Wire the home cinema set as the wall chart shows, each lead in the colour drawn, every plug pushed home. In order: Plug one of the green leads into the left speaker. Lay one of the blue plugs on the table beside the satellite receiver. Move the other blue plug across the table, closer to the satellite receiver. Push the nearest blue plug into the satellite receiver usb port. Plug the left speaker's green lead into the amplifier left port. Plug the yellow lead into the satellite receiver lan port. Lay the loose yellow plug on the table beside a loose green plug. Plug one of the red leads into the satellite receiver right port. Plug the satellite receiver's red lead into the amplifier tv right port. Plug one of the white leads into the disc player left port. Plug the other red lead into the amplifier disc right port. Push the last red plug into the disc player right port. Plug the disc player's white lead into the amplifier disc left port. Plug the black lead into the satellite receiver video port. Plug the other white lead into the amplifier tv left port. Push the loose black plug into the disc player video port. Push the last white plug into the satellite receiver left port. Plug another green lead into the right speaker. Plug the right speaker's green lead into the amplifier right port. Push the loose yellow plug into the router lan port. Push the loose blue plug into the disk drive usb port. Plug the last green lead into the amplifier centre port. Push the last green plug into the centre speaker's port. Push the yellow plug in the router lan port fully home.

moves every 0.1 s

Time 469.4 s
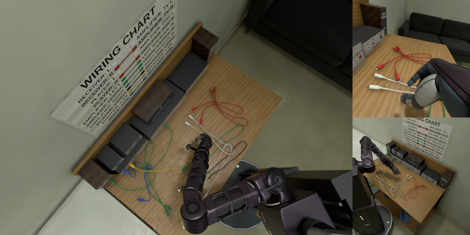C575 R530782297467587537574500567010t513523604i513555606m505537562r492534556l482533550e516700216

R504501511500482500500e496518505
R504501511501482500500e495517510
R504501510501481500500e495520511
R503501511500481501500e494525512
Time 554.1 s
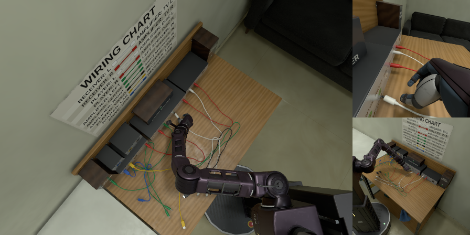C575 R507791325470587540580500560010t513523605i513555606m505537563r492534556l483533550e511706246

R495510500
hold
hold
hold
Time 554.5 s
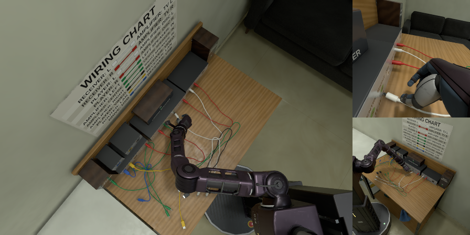C575 R506793326471587540580500559010t513523605i513555606m505537563r492534556l483533550e511709247

hold
hold
R495510506
R490520512
R490523512
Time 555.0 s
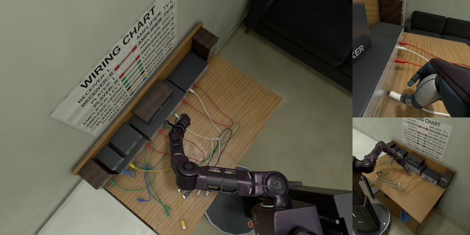C575 R503798328471587540580500559010t513523605i513555606m505537563r492534556l483533550e511713250

R493521509
R496517505
R499513501
R501507499
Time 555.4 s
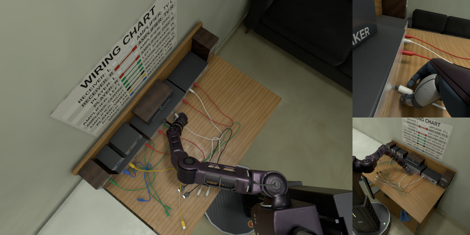C575 R501806331471587540580499559010t513523605i513555606m505537563r492534556l483533550e512721254

hold
hold
Rt498506500i500494500
Rt499506500
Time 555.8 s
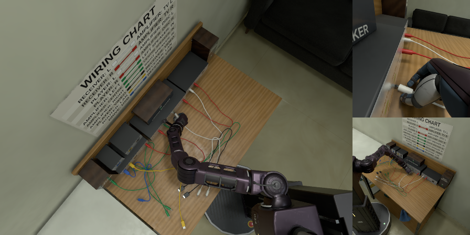C575 R501806331470586541580500559007t514525605i513553606m505537563r492534556l483533550e512722254

Rt499507500i501493500
Rt499507499i501493499
Rt499504499i501495499
Rt500510496i502490496m500500498r500500499l500500499
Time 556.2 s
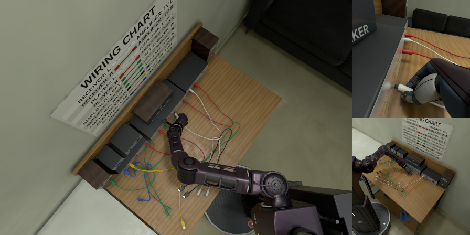C575 R501806331470586540580500559003t514527605i513549606m505537563r492534556l483533550e512722254

Rt500516494i503484494m500500497r500500497l500500498
R501501500500501500500t501519493i503483493
R501500500m500500497l501500498
R500497500t500518494m500500497r500500498l501500498
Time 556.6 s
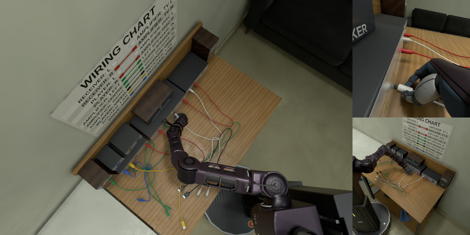C575 R501806331471587541581500559001t514529605i517549606m505537559r492534553l483533548e512722254

R499493500r500500498
R499489500t502517494m500500497r500500498l500500498
R500487499
R500485499t506516494i499483492m500500497r500500498l500500498
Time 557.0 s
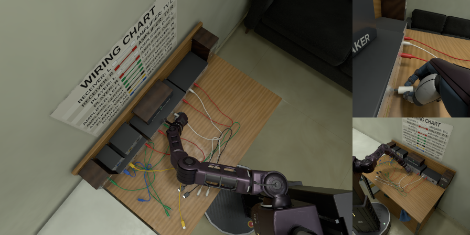C575 R501802331471587541581500559001t511529604i517548606m505537556r492534551l483533546e512718254

R501486499
R501491499t507512496i500488495m500500498r500500498l500501498
Rt504508498i501493498m500501498r500501498
R500499500t501509498m500501499
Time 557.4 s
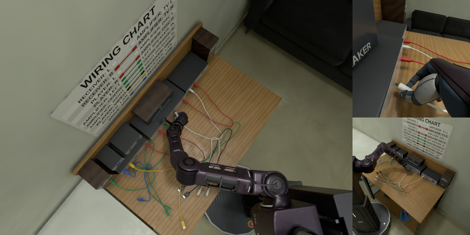C575 R501799331471587541581500559002t516528605i513549606m505537553r492534548l482534544e511715253

Rl500501500
Rt499508497m500500501r499501500
R501499499
R503495500500498500500
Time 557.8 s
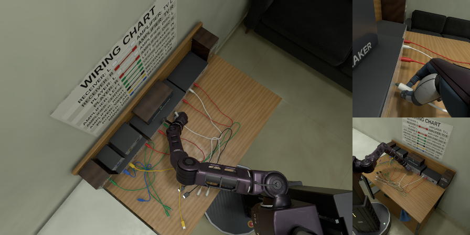C575 R501799331471587540581500559002t515529604i513550606m505538554r491535548l482534544e511715253

R507489500500495500500
R512486502500492500500
R518488503500488500500
R522492504500484500500
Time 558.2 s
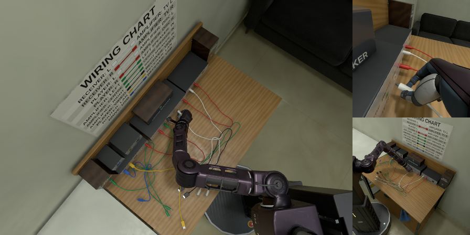C575 R507794332465587535571500570002t515529604i513550606m505538554r491535548l482534544e511711251

R524497505500483500500
R521503506500484500500i501491497
R517510509500485500500
R508511512500488500500
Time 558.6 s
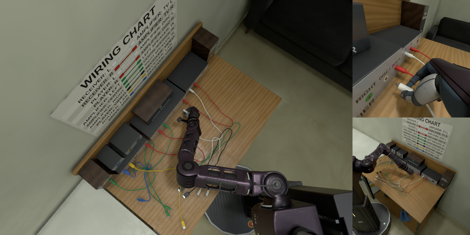C575 R514797336458587526553500585002t515528604i513549606m505538554r491535548l482534544e511718251

R496508513t499508498i502490497r500501500
R491504510i502491497
hold
R499499500i501491497
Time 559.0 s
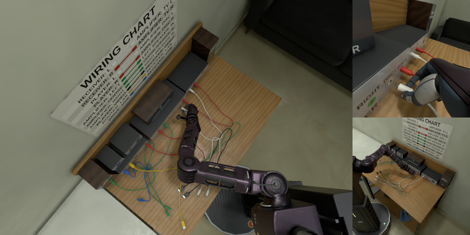C575 R512798339457587525550500586003t514528605i514549606m505538554r491536548l482534544e512721255

hold
hold
hold
hold
R499500500500502500500t500509497
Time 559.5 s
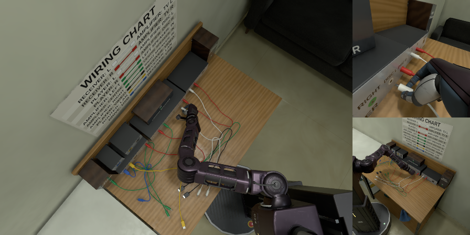C575 R512798339457587525550500586003t514528605i513549606m505538554r491536548l482534544e512721255

R497500501500505499500t500510497i501491497
R496500502499507499500r500500499
R496500502499507499500m500500499
R497499502
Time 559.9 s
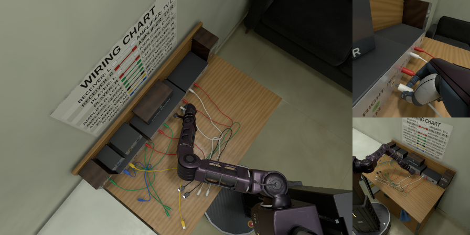C575 R510799340461588528558500582002t514528605i513549606m505538554r491536548l482534544e512718258

R498499501500502500500
R497499501500502500500
R497499501500503500500
R497499501500503500500
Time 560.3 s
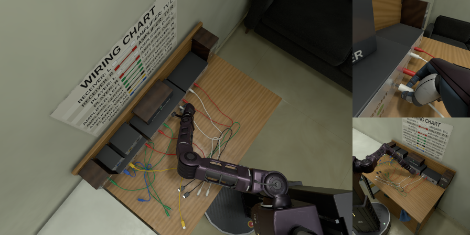C575 R509799341462588529561500579002t514528605i513549606m505538553r491536548l482534544e513717259

R496499501500503500500t502511497i502489496l500501499
Rt502512496i502487495
Rt503514495i503485494
Rt503516494i503484493
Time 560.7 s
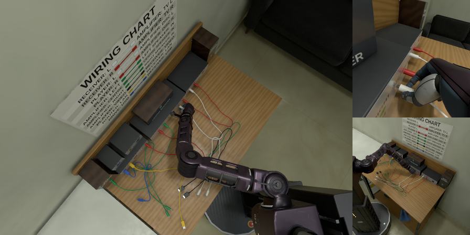C575 R508799342463588530563500577002t513528604i513549606m505538553r491536547l482535543e513716260

Rt504518493i504482492
Rt504519493i503480491
hold
R498500500t504520492i504479491
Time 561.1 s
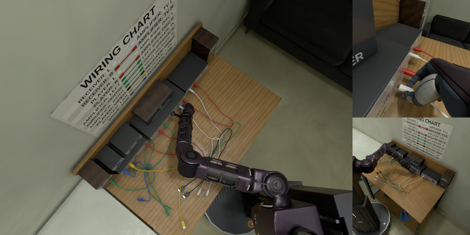C575 R508799342463588530563500577002t513529604i514549605m505538553r491536547l482535543e513716260

R495500501t504521492
R494500501i503479490
hold
hold
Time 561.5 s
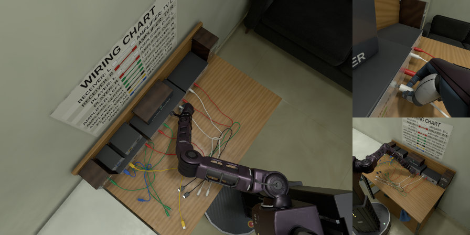C575 R508799342463588530563500577001t513529604i513549605m505538553r491536547l482535543e513716261

hold
R495501501t506523490i505476488
R493501501t506526488i506473486
hold
R494500501
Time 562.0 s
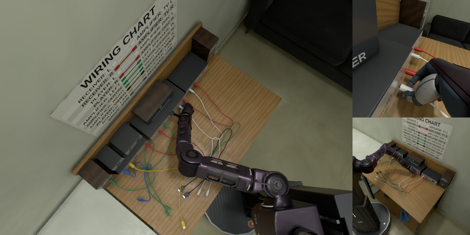C575 R507799342464588530564500577001t513530604i513549605m505538553r491536547l482535543e513716261

hold
hold
R493500502t507528486i506471483
R491501502t508529485i507469482
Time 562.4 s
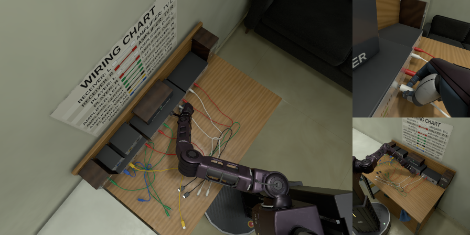C575 R507799342464588530564500577001t512530604i513549605m505538553r491536547l482535543e513716261

R491501502t508530485
hold
hold
hold
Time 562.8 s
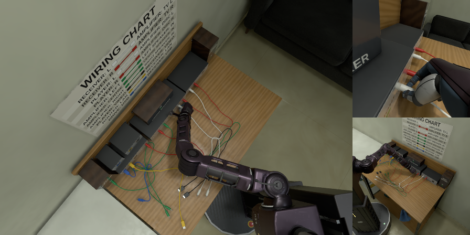C575 R506799343464588530564500577001t513530604i513549605m505538553r491536547l482535543e513716262

R493501500
R492501501
hold
hold
R496500500t507523490i505476488
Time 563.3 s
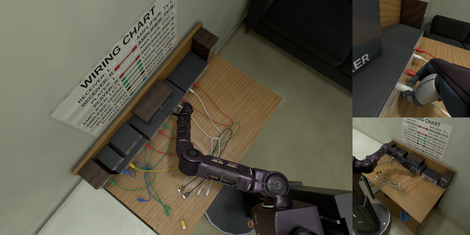C575 R506799343464588530564500577000t512530604i513549605m505538553r491536547l482535543e513716262

R499499499t502508497i501491497
R501498499501499501500t500499500i500501500
R502498499501498502500t500497500i500503500
R503496498501498501500t500495500i500504500
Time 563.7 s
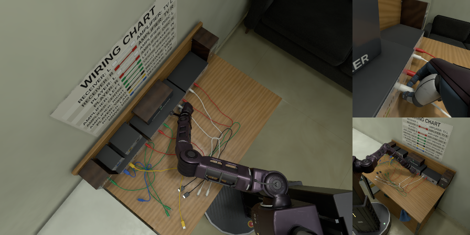C575 R506798343462587530562500578004t512528604i513552606m505538553r491536547l482535543e513716261

R505493496t501493500i500507499m500501503r500500501l501498502
R507488494501499501500i499505499m500499504r500498505l500499502
R509484493t500497500m500499507r500499504l500498505
R512479491m500500504l500499503
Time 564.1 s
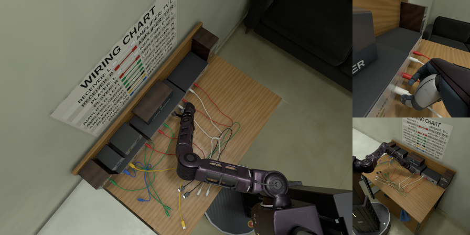C575 R509794341461587531561500579013t513522604i512557605m505537557r491534551l482534545e512713257

R513478490500499500500m500501503r500500502
R509485493m500500502l500500501
Rm500500502r500500502
Rr500500502l501500501
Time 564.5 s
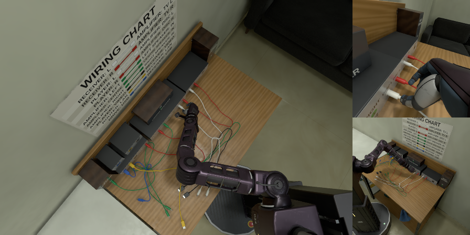C575 R512788338460587530560500580013t512522604i512558605m506537561r491534553l481533548e512708254

Rm500500502l501500501
Rr500500502l501500501
Rl500500502
hold
R502499499
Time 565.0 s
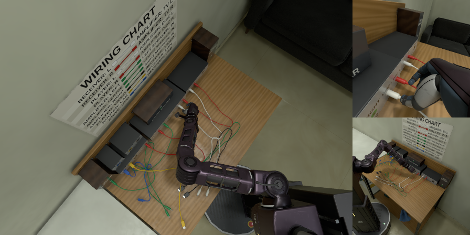C575 R512788338460587530560500580013t512522604i512558605m506537562r491534555l482533550e512709254

hold
hold
hold
R506495495t500498500i500502500
R512491491
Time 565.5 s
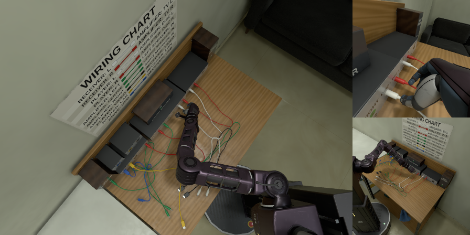C575 R514787338460587530560500580013t512521604i512558605m506537562r491534556l482533550e511708253

R517486486
R521483483
R523482482
R521484484
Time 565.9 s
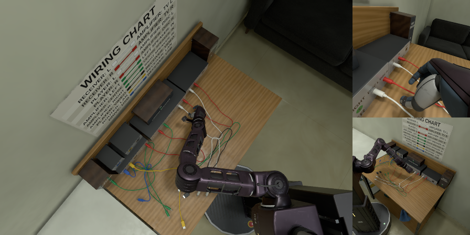C575 R522781331460587530560500580016t512520604i512560605m506537563r491534556l482533550e511704247

R513490490
hold
hold
hold
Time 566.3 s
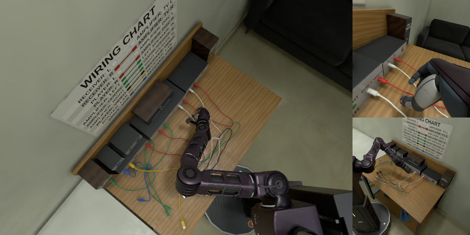C575 R525778329460587530560500580016t512520604i512560605m506537563r491534556l482533550e511703245

hold
hold
B501502500
B506507500
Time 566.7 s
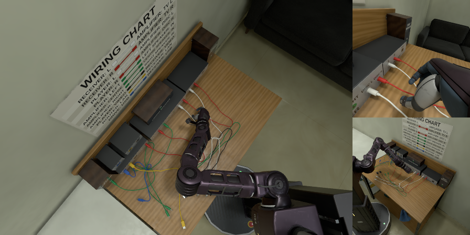C575 R525779328460587530560500580016t512520604i512560605m506537563r491534556l482533550e511703244

B512514500
B519522500
B524528500
B530535499
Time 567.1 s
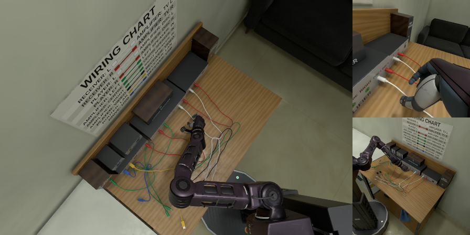C575 R518778317460587530560500580016t512520604i512560605m506537563r491534556l482533550e505703234

B534540499
B537544499
B540547500
B543550500
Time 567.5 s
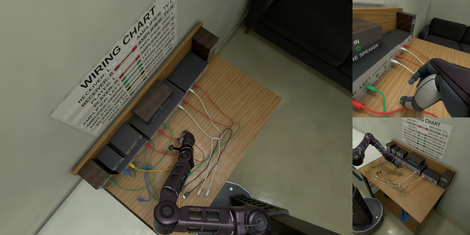C575 R504778295460587530561500580016t512520604i512560605m506537563r491534556l482533550e491703214

B544551499
R501500500 B544552499
B543551499
B542549500
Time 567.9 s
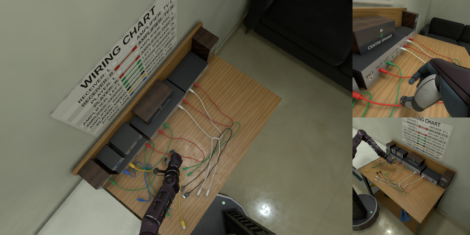C575 R488778270460587531561500579016t512520604i512560605m506537563r491534556l482533550e475703189

B539545500
B535541499
B530536499
B525530500
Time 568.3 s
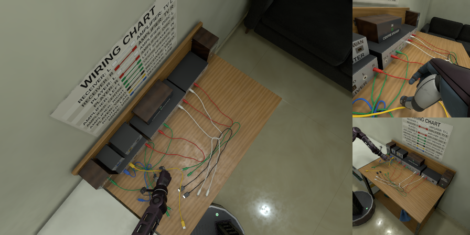C575 R476778251461587531561500579016t512520604i512560605m506537563r491534556l482533550e462703169

B520524500
B514517500
B508509500
hold
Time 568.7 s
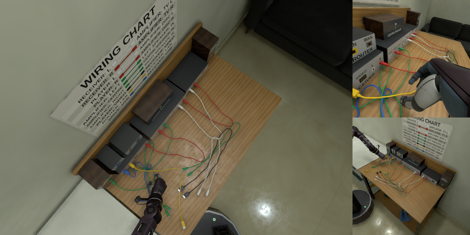C575 R471778244461587531561500579016t512520604i512560605m506537563r491534556l482533550e457703161

hold
hold
hold
hold
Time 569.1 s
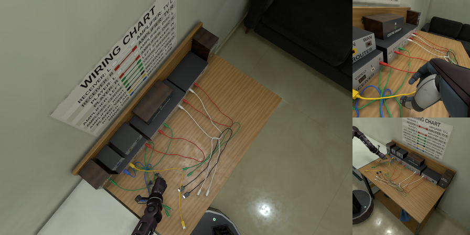C575 R471778245461587530561500579016t512520604i512560605m506537563r491534556l482533550e457703161

R510501498500496500500
R519504498500491500500
R525505497500487500500
R527505496500484500500
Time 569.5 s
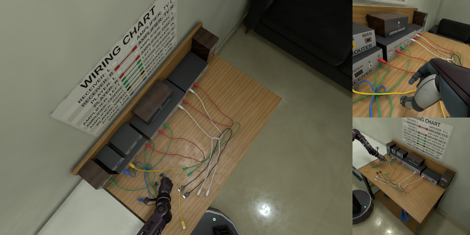C575 R479780243457587524549500587016t512520604i512560605m506537563r491534556l482533550e456711162

R526505496500482500500
R524504497500482501500
R523504497500482501500
R522504497500483500500e511526530
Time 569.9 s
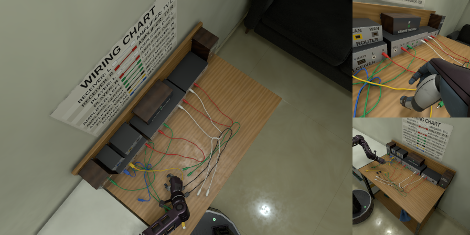C575 R489783242452587512524500597016t512520604i512560605m506537563r491534556l482533550e459726170

R519503497500484500500e510505538
R518500500501487500500e514464561
R516500500500488500500
R516504497499485500500e558417594
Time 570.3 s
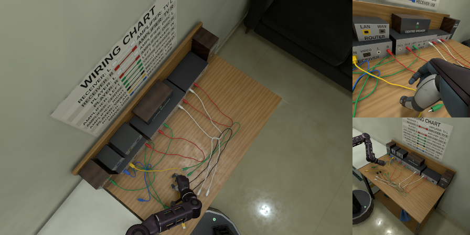C575 R496783242451587503504499600016t512520604i512560605m506537563r491534556l482533550e465716192

R518505495499482500500e578428591
R521508494499481501500e575462566
R522505495500481500500e557487540
R521504495500482499500e547495527
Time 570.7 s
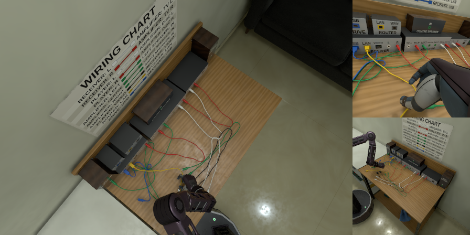C575 R505786240451587489477499597016t512520604i512560605m506537563r491534556l482533550e494696221

R522505496500482500500e542500522
R524507496499482500500e539504518
R523509496499483500500e534507514
R514513494500485500500e525511510
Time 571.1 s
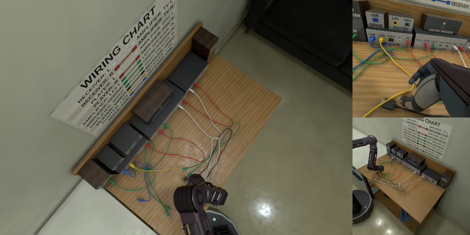C575 R515790237456586476453500588016t512520604i512560605m506537563r491534556l482533550e511697229

R504515493500488500500e517510507
R499509496
R499503498500498499500
hold
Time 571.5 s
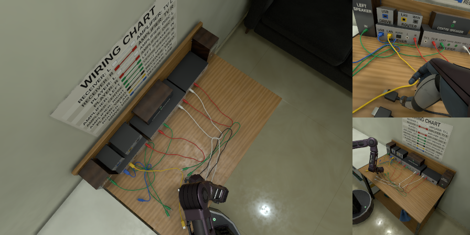C575 R515793236458587473446500584016t512520604i512560605m506537563r491534556l482533550e515700231

hold
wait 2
R499499500
R498500500
hold
